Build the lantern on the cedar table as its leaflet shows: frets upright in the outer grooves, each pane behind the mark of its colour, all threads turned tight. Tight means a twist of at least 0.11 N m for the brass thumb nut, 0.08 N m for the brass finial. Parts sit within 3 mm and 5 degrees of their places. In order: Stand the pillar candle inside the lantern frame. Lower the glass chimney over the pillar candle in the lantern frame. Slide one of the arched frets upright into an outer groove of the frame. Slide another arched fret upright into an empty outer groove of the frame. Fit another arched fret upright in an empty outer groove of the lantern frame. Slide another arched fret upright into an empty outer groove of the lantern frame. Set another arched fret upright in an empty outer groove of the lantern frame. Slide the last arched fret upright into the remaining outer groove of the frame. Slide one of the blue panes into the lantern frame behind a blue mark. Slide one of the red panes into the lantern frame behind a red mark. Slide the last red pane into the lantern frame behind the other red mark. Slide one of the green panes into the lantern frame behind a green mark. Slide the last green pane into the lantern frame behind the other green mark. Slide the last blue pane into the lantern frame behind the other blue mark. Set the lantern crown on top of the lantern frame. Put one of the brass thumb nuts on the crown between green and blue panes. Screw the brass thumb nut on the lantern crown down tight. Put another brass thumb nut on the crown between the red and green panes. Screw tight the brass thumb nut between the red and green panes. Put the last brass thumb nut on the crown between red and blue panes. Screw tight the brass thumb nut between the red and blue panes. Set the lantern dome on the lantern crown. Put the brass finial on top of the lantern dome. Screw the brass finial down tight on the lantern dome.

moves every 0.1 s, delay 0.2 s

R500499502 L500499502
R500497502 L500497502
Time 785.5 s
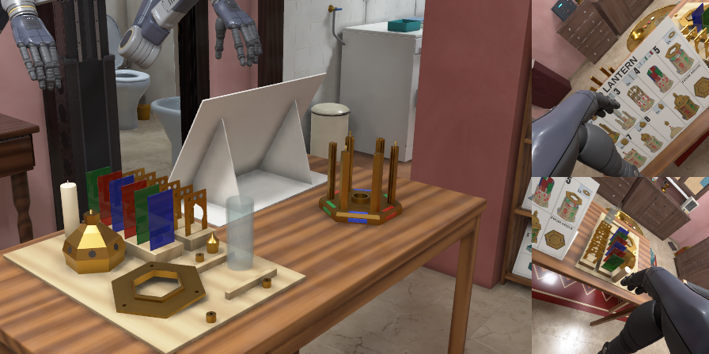C519 R382570608500600501560500420096t515488623i521606624m504606625r487607622l472604602e316572654 L482564650500600500440500580096t515512623i521394624m504394625r487393622l472396602e418565696

R500490501e500491499 L500491501e500491500
R500482501e500482500 L500482501e500482500
R500476502e500477498 L500476502e501477499
R500474502e500476495 L500474502e501476497
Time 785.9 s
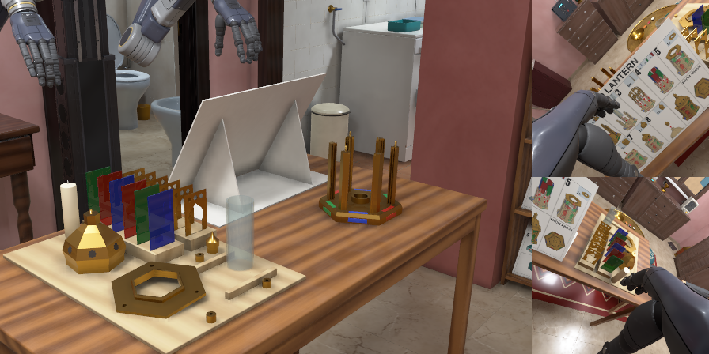C519 R382566607500600501560500420096t515488623i521606624m504606625r487607622l472604602e316568654 L482560650500600500440500580096t515512623i521394624m504394625r487393622l472396602e418561695

R501475502e500477496 L501476502e501477498
R501478501e500478499 L501478501e501478499
R500478501e500479499 L501479502e500479500
R500480502e500480501 L500481502e500480501
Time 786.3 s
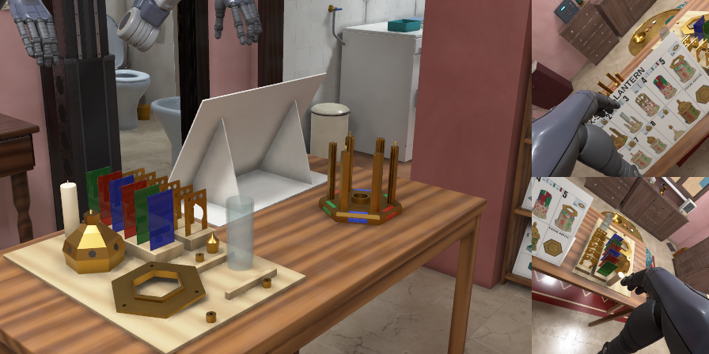C519 R382556608500600501560500420096t515488623i521606624m504606625r487607622l472604602e316558652 L482550650500600500440500580096t515512623i521394624m504394625r487393622l472396602e418551694

R500487502e501485507 L500487502e499485504
hold
hold
hold
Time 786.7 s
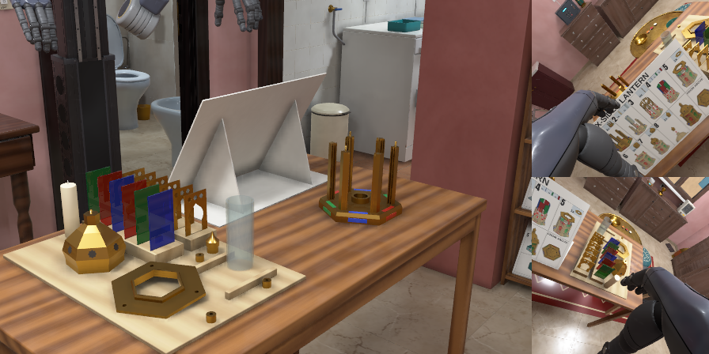C519 R382550608500600501560500420096t515488623i521606624m504606625r487607622l472604602e316552655 L482544650500600500440500580096t515512623i521394624m504394625r487393622l472396602e418545696

hold
hold
hold
L501499503
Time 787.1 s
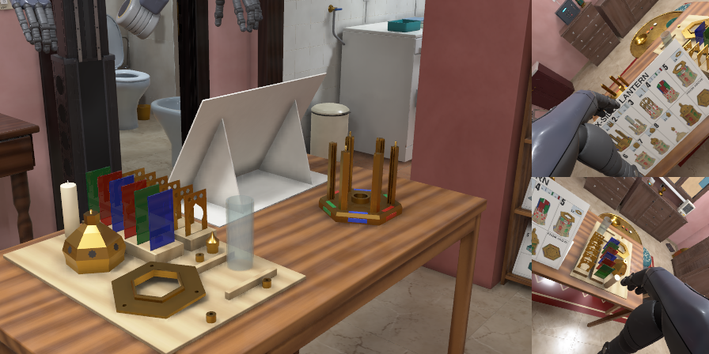C519 R382550607500600501560500420096t515488623i521606624m504606625r487607622l472604602e316552654 L482544650500600500440500580096t515512623i521394624m504394625r487393622l472396602e418545696

L505498504499499500500
L509497505499498499500e507501499
L513497506499497499500e511503500
L517497509499496498500e514503500
L521496511499495498500e516504500
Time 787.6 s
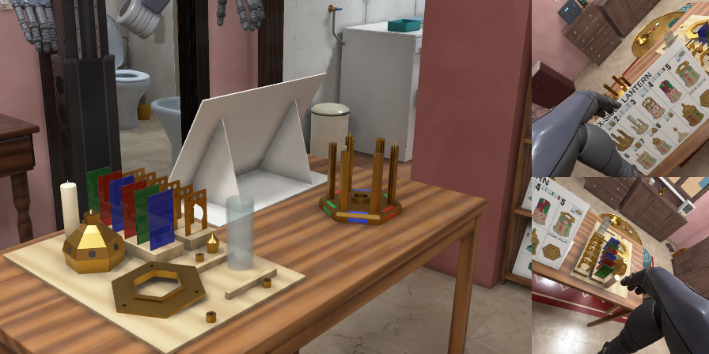C519 R382550608500600501560500420096t515488623i521606624m504606625r487607622l472604602e316552654 L485543651501600499439501579096t515512623i521394624m504394625r487393622l472396602e421545695

L524495514498494498500e519504501
L526495516498493498500e521505502
L529495519498493497500e523505503
L531495521499493497500e525506505
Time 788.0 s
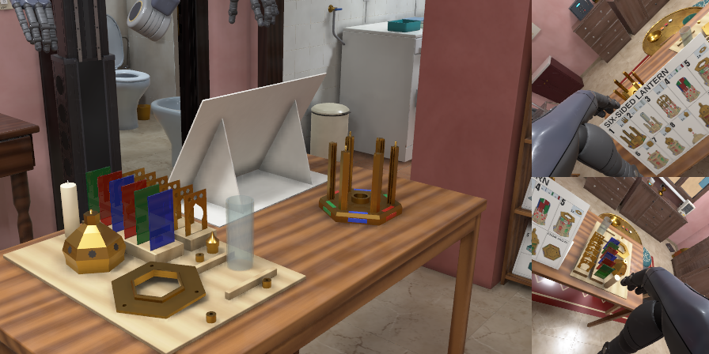C519 R382550607500600501560500420096t515488623i521606624m504606625r487607622l472604602e316552654 L494542656504600498432504574096t515512623i521394624m504394625r487393622l472396602e429547696

L532494524499492497500e527506507
L532495528499491497500e528507510
L533496531499490496500e528508512
L533496534499490496500e528508515
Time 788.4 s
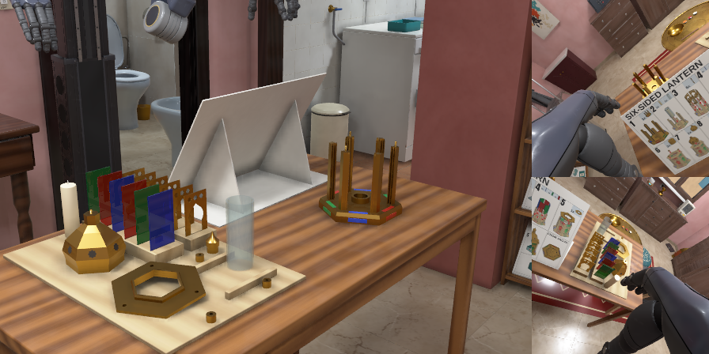C519 R382550607500600501560500420096t515488623i521606624m504606625r487607622l472604602e316552655 L508540665509600497425509565096t515512623i521394624m504394625r487393622l472396602e440550699

L531497537499491497500e528507518
L529498539500490497500e527507520
L528499541501490497500e525507523
L526500544501490498500e523507525
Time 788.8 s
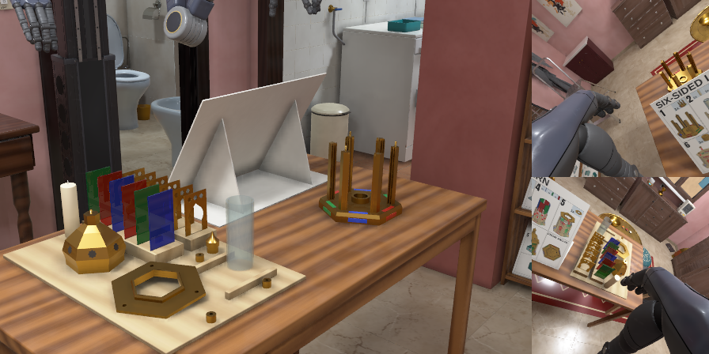C519 R382550608500600501560500420096t515488623i521606624m504606625r487607622l472604602e316552654 L522538679514599497416513553096t515512623i521394624m504394625r487393622l472396602e452553706

L522502546500490499500e521507527
L519503546500490499500e518508529
L516504547501490499500e514507530
L513506547501490500500e511507530
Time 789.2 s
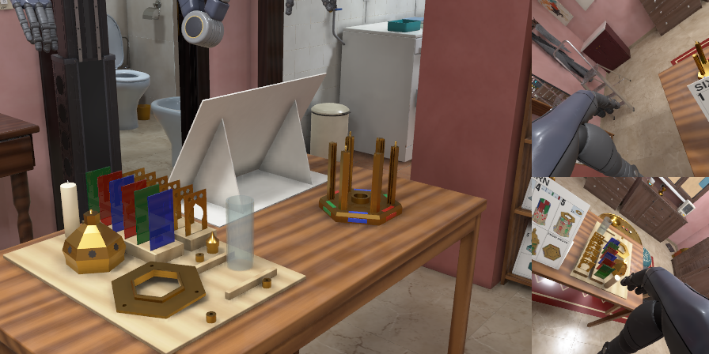C519 R382550608500600501560500420096t515488623i521606624m504606625r487607622l472604602e316552654 L533539698516599501410515540096t515512623i521394624m504394625r487393622l472396602e462556718

L509507547501490501500e508507530
L506508546501491501500e505506530
L503508545500491501500e501505529
L500509543500491502500e499505528
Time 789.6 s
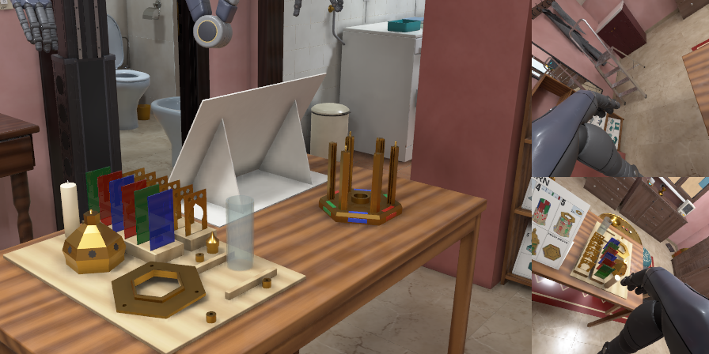C519 R382550608500600501560500420096t515488623i521606624m504606625r487607622l472604602e316552654 L538542719515599505405514526096t515512623i521394624m504394625r487393622l472396602e465559731

L497509541500491503500e497504526
L495510539500492503500e494504524
L494510536499492502500e493504522
L492510533498492503500e492504520
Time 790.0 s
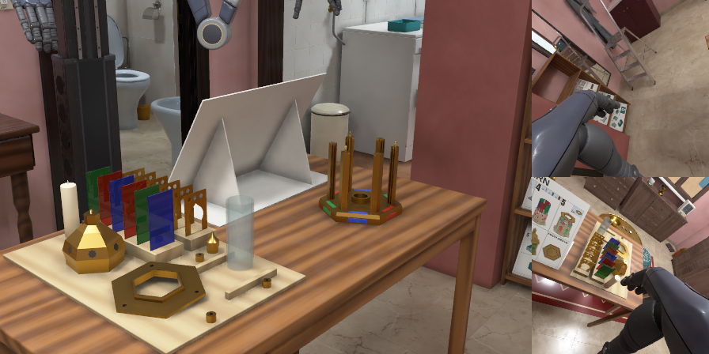C519 R382550608500600501560500420096t515488623i521606624m504606625r487607622l472604602e316552654 L538546737511599507401510514096t515512623i521394624m504394625r487393622l472396602e464561743

L491509530498493503500e491503517
L490509527499494503500e490503515
L489509525499494503500e490503513
L489508522498494502500e490503511
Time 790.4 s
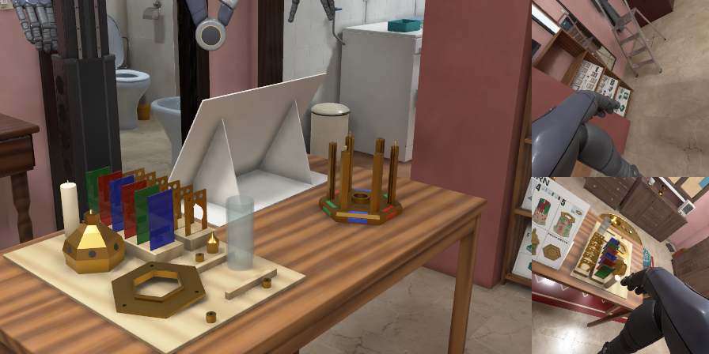C519 R382550608500600501560500420096t515488623i521606624m504606625r487607622l472604602e316552654 L535550751506600505400506502096t515512623i521394624m504394625r487393622l472396602e460563751

L490507519498495502500e491502509
L491506516498496502500e492502508
L492506513498496502500e493501506
L493505512498496502500e494501505
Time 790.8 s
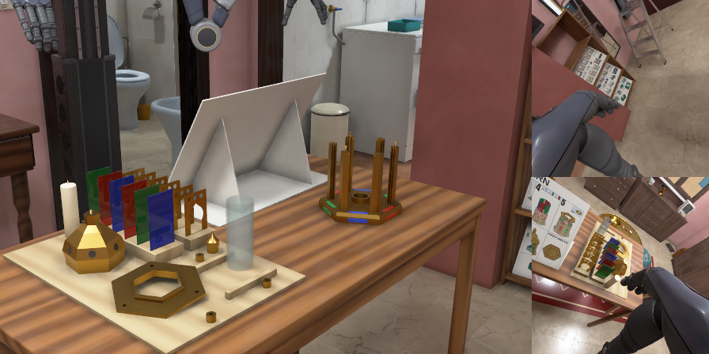C519 R382550608500600501560500420096t515488623i521606624m504606625r487607622l472604602e316552654 L530554759503600503400503494096t515512623i521394624m504394625r487393622l472396602e456564755

L494503509499497501500e495501504
L495502507499498501500
L496501505
hold
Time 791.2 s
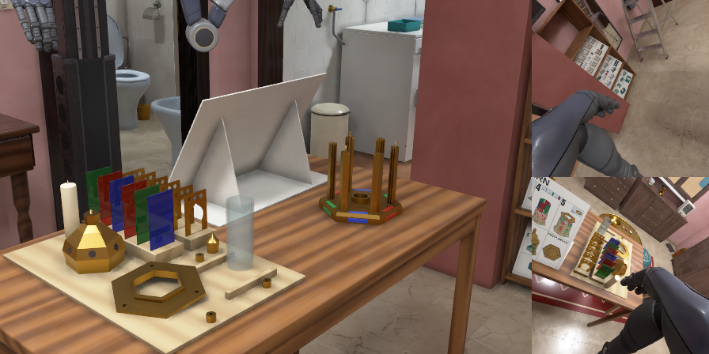C519 R382550608500600501560500420096t515488623i521606624m504606625r487607622l472604602e316552654 L528556763500600501401500489096t515512623i521394624m504394625r487393622l472396602e453564756

hold
hold
L499500501
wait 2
Ri501500500m501500500r500484501l500495502
Ri502500500r500456492l502471507
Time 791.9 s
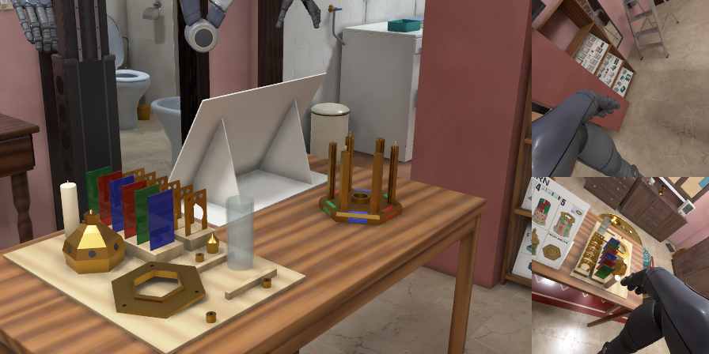C519 R382550608500600501560500420096t515488623i521606624m504606625r487607622l472604602e316552654 L527556764500600500401500489096t515512623i521394624m504394625r487393622l472396602e453564756

Rm502500500r502438465l506442491
Ri502500500r503452448l507441463
Rr503478457l505466455
Rl501493468
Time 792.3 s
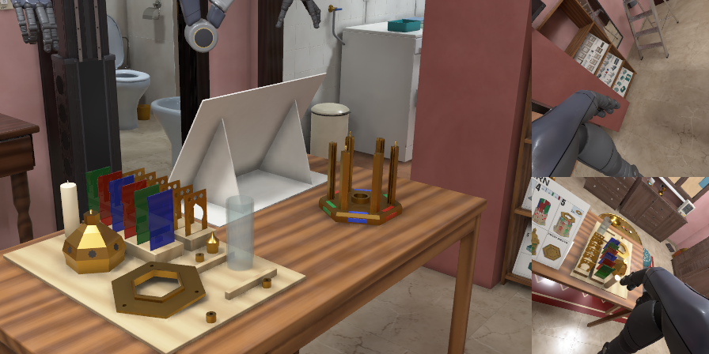C519 R382550608500600501560500420096t515488623i523605624m506606625r489544590l478547594e316552654 L527556764500600500401500489096t515512623i521394624m504394625r487393622l472396602e453564756

Rl500501487
Rr500500496l500500494
Re491493497
Re479483493
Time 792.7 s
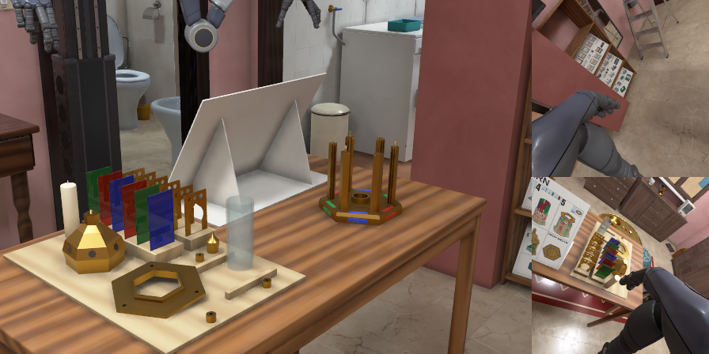C519 R382550608500600501560500420096t515488623i524605624m506606625r491540569l479539561e316552654 L527556764500600500401500489096t515512623i521394624m504394625r487393622l472396602e453564756

R499499501e474477492
Re474474492
Re474471492
Re475469491
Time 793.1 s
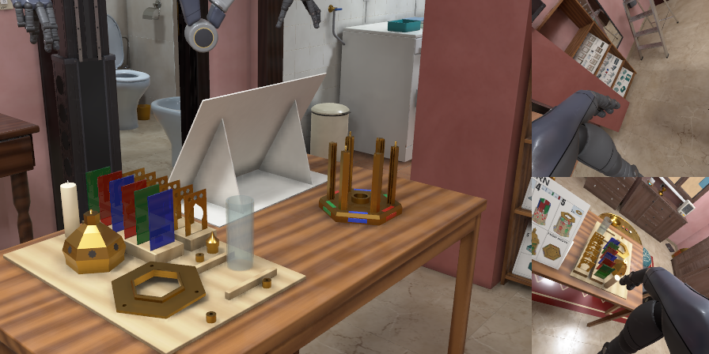C519 R382550608500600500560500420096t515488623i524605624m506606625r491540567l478539559e306543651 L527556764500600500401500489096t515512623i521394624m504394625r487393622l472396602e453564756

Re477468492
Re481469493
R499500501
hold
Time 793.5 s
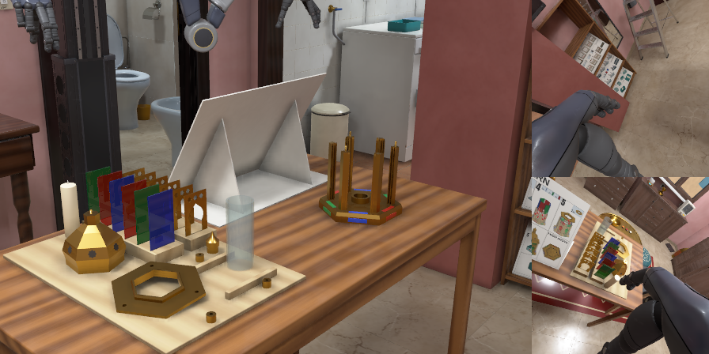C519 R382550608500600500560500420096t515488623i524605624m506606625r491540567l478539559e296529647 L527556764500600500401500489096t515512623i521394624m504394625r487393622l472396602e453564756

hold
hold
B502499501
B507495503
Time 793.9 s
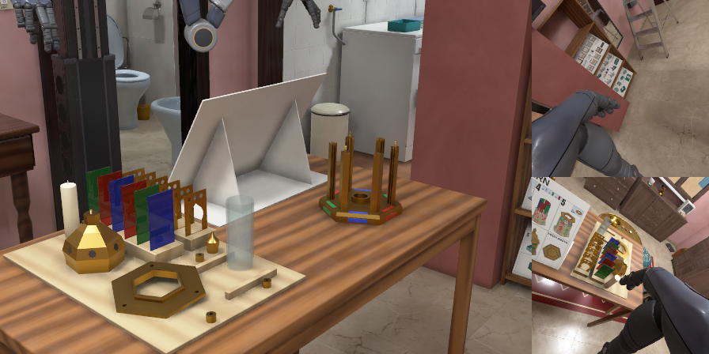C519 R382550608500600501560500420096t515488623i524605624m506606625r491540567l478539559e296528647 L527556764500600500401500489096t515512623i521394624m504394625r487393622l472396602e453564756

B515489505
B523484507
B530480510
B536476512
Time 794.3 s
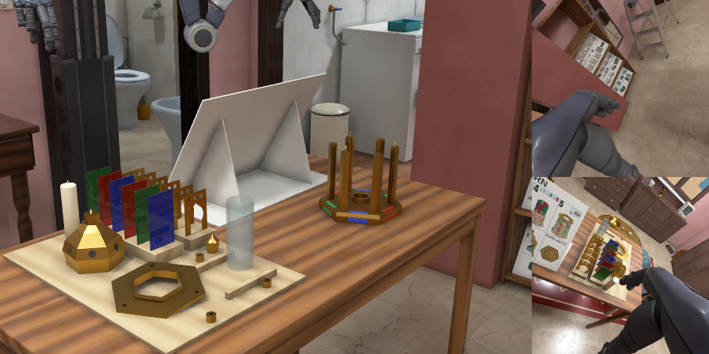C519 R384549602500600500561500421096t515488623i524605624m506606625r491540567l478539559e297528639 L527557761500600500401500487096t515512623i521394624m504394625r487393622l472396602e453564750

B542471514
L500500499 B547468516
B551466518
B554464519
